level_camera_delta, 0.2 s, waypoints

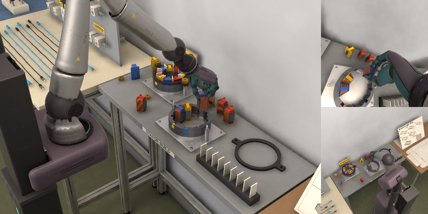R 132 811 1197, 0 100 0, 96 0 27, 20, tips 15 27 124, 24 63 125, 7 63 125, -10 42 56, -22 41 51. Base. Camera 1806, -1 58 81, 100 2 0

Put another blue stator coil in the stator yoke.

R502523500500501500485t502517495i499492497m499492496r500500500l501499501 B501500500
